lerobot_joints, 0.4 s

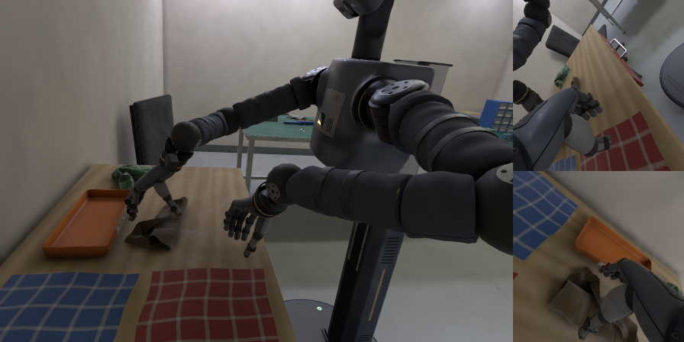R joints 64 8 -76 83 35 -89 76, 564 42 868, -15 1 -99, 98 -11 -15, 96, tips 15 -12 123, 21 106 124, 4 106 125, -13 107 121, -27 101 104. L joints 60 80 -87 136 76 -36 -37, 351 197 882, 26 0 -97, -7 100 -1, 44, tips 15 -17 124, 21 -76 125, 4 -76 125, -13 -76 122, -28 -79 109. Torso joints 698. Base. Camera 460 770 1279, -19 -91 -36, -98 17 9
{"right_j1.pos": 63.8, "right_j2.pos": 7.7, "right_j3.pos": -76.4, "right_j4.pos": 82.5, "right_j5.pos": 35.1, "right_j6.pos": -88.8, "right_j7.pos": 75.9, "right_grip.pos": 100, "right_thumb_x.pos": 14.8, "right_thumb_y.pos": -11.9, "right_thumb_z.pos": 122.9, "right_index_x.pos": 21.3, "right_index_y.pos": 105.6, "right_index_z.pos": 124.3, "right_middle_x.pos": 4.3, "right_middle_y.pos": 106.2, "right_middle_z.pos": 125.0, "right_ring_x.pos": -12.8, "right_ring_y.pos": 107.0, "right_ring_z.pos": 121.5, "right_little_x.pos": -27.4, "right_little_y.pos": 101.5, "right_little_z.pos": 103.8, "left_j1.pos": 59.6, "left_j2.pos": 79.9, "left_j3.pos": -87.0, "left_j4.pos": 135.9, "left_j5.pos": 75.6, "left_j6.pos": -35.8, "left_j7.pos": -37.4, "left_grip.pos": 46, "left_thumb_x.pos": 15.3, "left_thumb_y.pos": -17.5, "left_thumb_z.pos": 124.3, "left_index_x.pos": 20.9, "left_index_y.pos": -76.2, "left_index_z.pos": 125.1, "left_middle_x.pos": 4.0, "left_middle_y.pos": -76.5, "left_middle_z.pos": 125.1, "left_ring_x.pos": -12.7, "left_ring_y.pos": -76.3, "left_ring_z.pos": 121.8, "left_little_x.pos": -27.8, "left_little_y.pos": -78.6, "left_little_z.pos": 109.4, "t1.pos": 697.6, "forward.pos": 0.0, "left.pos": 0.0, "turn_left.pos": 0.0}

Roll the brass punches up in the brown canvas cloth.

{"right_j1.pos": 63.5, "right_j2.pos": 4.1, "right_j3.pos": -76.2, "right_j4.pos": 75.5, "right_j5.pos": 35.5, "right_j6.pos": -85.9, "right_j7.pos": 73.6, "right_grip.pos": 100, "right_thumb_x.pos": 15.5, "right_thumb_y.pos": -12.1, "right_thumb_z.pos": 122.8, "right_index_x.pos": 21.4, "right_index_y.pos": 105.5, "right_index_z.pos": 124.3, "right_middle_x.pos": 4.2, "right_middle_y.pos": 106.3, "right_middle_z.pos": 124.8, "right_ring_x.pos": -12.6, "right_ring_y.pos": 107.6, "right_ring_z.pos": 121.3, "right_little_x.pos": -28.1, "right_little_y.pos": 104.4, "right_little_z.pos": 101.7, "left_j1.pos": 59.6, "left_j2.pos": 80.0, "left_j3.pos": -87.1, "left_j4.pos": 135.9, "left_j5.pos": 75.7, "left_j6.pos": -35.7, "left_j7.pos": -37.6, "left_grip.pos": 46, "left_thumb_x.pos": 15.5, "left_thumb_y.pos": -17.6, "left_thumb_z.pos": 124.3, "left_index_x.pos": 20.8, "left_index_y.pos": -76.3, "left_index_z.pos": 125.1, "left_middle_x.pos": 4.0, "left_middle_y.pos": -76.6, "left_middle_z.pos": 125.0, "left_ring_x.pos": -12.7, "left_ring_y.pos": -76.3, "left_ring_z.pos": 121.7, "left_little_x.pos": -28.0, "left_little_y.pos": -78.0, "left_little_z.pos": 109.1, "t1.pos": 697.6, "forward.pos": -0.2, "left.pos": 0.0, "turn_left.pos": 0.0}
